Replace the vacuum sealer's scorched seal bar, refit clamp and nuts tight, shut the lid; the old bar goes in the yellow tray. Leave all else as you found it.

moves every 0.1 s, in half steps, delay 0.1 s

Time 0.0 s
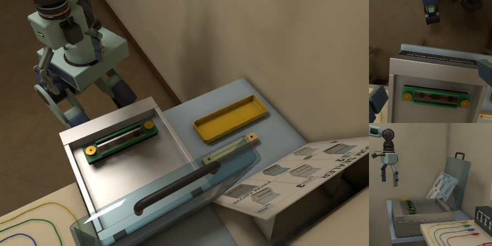C554 R437629382500600499559501581138e399552461

hold
R500496500
R500484500e500484500
R500470500e500468500
R500458500e500458500
R500448500e500458500
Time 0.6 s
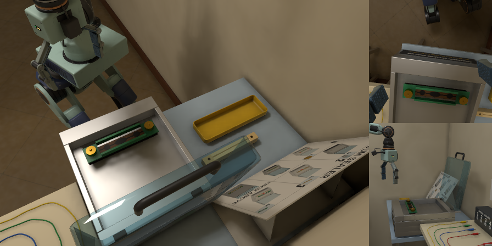C554 R437624382500600499559501581138e399549461

R500448500e500458500
R500456500e500458500
R500462500e500458500
R500460500e500458500
R500458500e500458500
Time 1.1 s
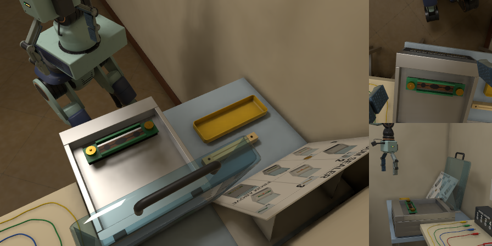C554 R437612382500600499559501581138e399538462

R500458500e500458500
R500460500e500458500
R500466500e502458501
R500476500e502462501
R500488500e500478500
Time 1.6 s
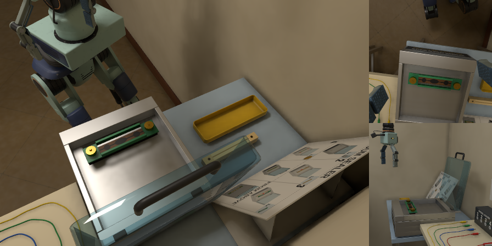C554 R437601382500600499559501581138e399526461

hold
hold
B501500499
B506500490
B514500473
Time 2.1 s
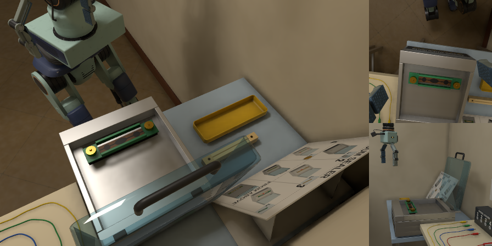C554 R437600382500600499559501580138e399523461

B523501455
B530501444
B532500440
B529500445
B522500458
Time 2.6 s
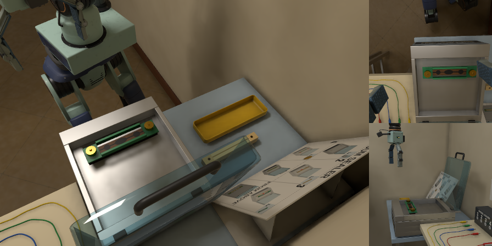C554 R432600369500600499573501568138e408523455

B513500475
hold
hold
hold
hold
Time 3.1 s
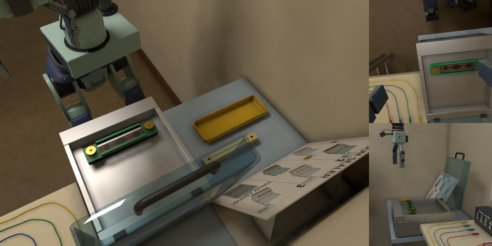C554 R430600365500600499577501563138e413523451

hold
hold
R516516501500530500460
R532534501500562500460
R546548502500586500460
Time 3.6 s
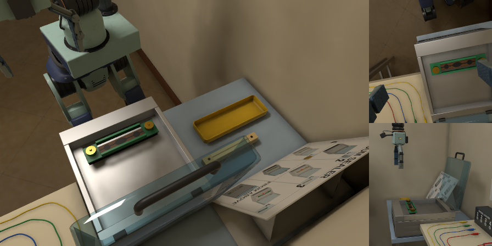C554 R432603365500600499586500551133e413523451

R554554502500602500460
R558558503500610500460
R558560501500612500460
R560560503500614498460
R560558503500612498471
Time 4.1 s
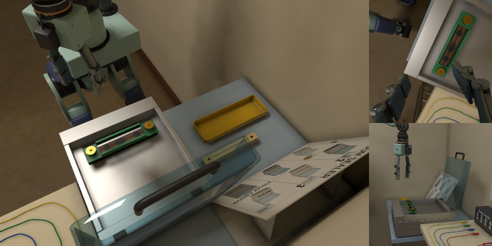C554 R447618365499600500590501457064e421523445

R558558503498610500500
R558560501498612500500
R558558503500612500500
R558558503500612498500
R556556503498608500500
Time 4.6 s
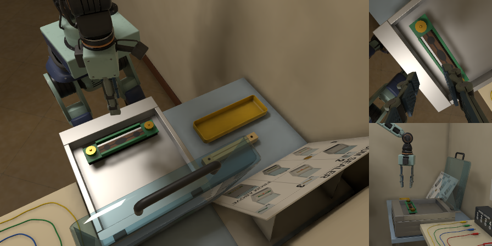C554 R463634365499600501508501400042e430523437

R550552502498600500500
R540540501498578500500
R526526500500552498500
R512512501500526498500
hold
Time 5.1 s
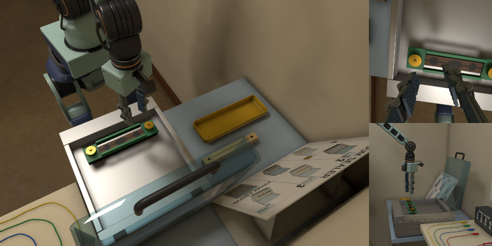C554 R474645365500600500441500419042e440526430

hold
hold
hold
R513522507500502500500
R527544514500504500500
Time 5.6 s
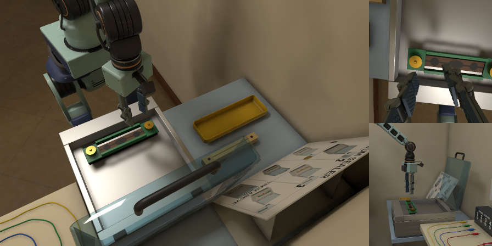C554 R474646365500600500440500420042e440526429

R531554517
R527552516500502500500
R517544511498502500500
R508534505498502500493
R502520502
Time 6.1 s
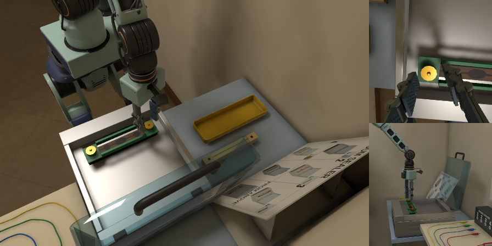C554 R481659369499600500438499422042e448529425

R500508500500500498460
R500502500500500498464
hold
hold
R498500498500452500500
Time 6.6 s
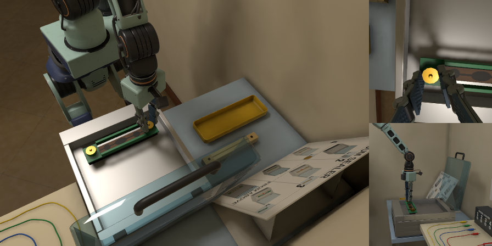C554 R481661369500600500438500422025e449529424

R498500498500402500500
R498500498500382500500
R498500498500384500500
R498500498500384498500
R498500496500384498500
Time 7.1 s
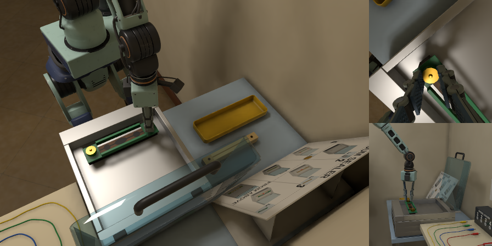C554 R481661370500600500522500402025e447529422

R498500496500382498500
R498500496500382500500
R498500496498382500500
R498500496498382498500
R498500496500382498500
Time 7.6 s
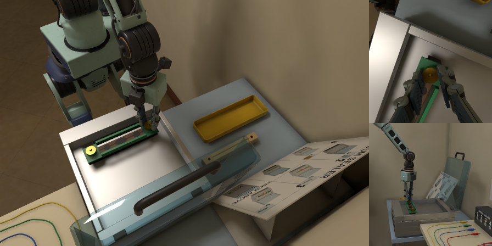C554 R481661370500600500597500474025e443529419

R498500496500382498500
R498500496498384498500
R498500496498382498500
R498500496498382498500
R500500496500382500500
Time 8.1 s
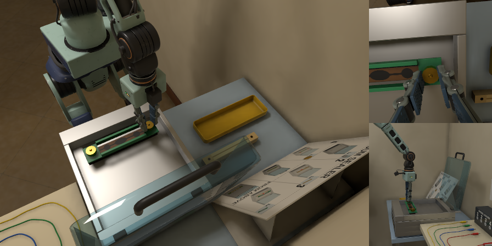C554 R481661370500600500567500574025e440529417

R500500496500382500500
R500498496500382498500
R500498496500384498500
R500498496500382498500
R500498496500382498500
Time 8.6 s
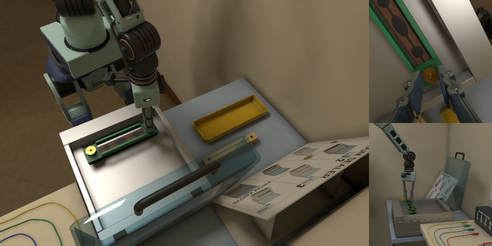C554 R481661369500600500466500594025e436530414

R498498496500382498500
R498498498498384498500
R498498498498384498500
R498498498500382498500
R498498498500382498500
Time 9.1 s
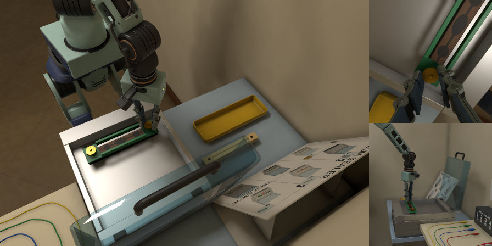C554 R481661369500600500401500513025e431531410

R498498498500382498500e468510475
R498498498500392498500
R498498498500430498500
hold
hold
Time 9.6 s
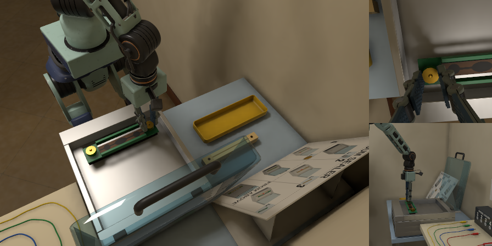C554 R481661370500600500425500434025e425533405

hold
R498498498500550500512
R498498498500598500500
R498498498500618500500
R498498498500620500500
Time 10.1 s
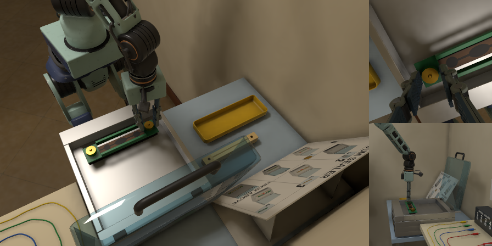C554 R481661369500600500403500474037e427532407

R500498500500620502500
R500498500500620502500
R502500500500620500500
R500500500500620500500
R500500500500618502500
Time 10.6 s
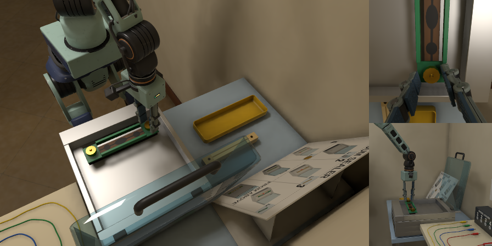C554 R481660369501600500435500576037e434530412

R500500500500618502500
R500500500500618500500
R500500500500618500500
R500500500500620502500
R500500500500620502500
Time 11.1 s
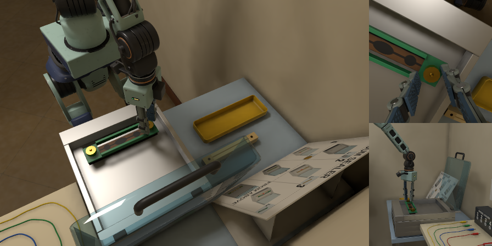C554 R481660369500600500540500592037e438529416

R500500500500618500500
R500500500500618500500
R500500500500618500500
R500500500500620500500
R500500500500620500500
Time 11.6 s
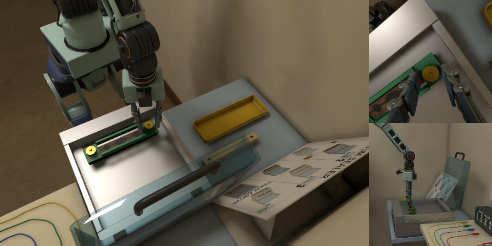C554 R481660369500600500600500504037e442529419

R500500500500618502500
R500500500500620502500
R500502500500620500496
R500502500500620500500
R500502500500604500465e506502502
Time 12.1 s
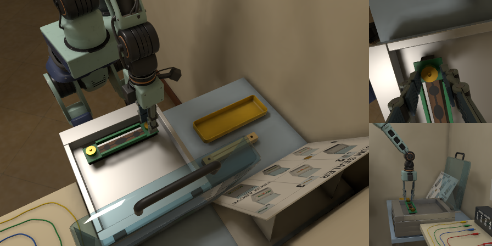C554 R481661369500600500547500412033e446529422

R500500500500520500500
R500500498500430500500
R500500498500388500500
R500498498500378498500
R500498498500378498500
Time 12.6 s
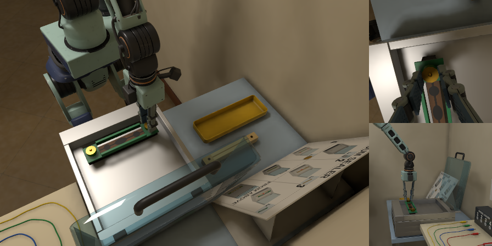C554 R481661369500600500569500427027e446529421

R500498498500380498500
R500498498498380498500
R500498500498382498500
R498498500500380498500
R498498498500380498500
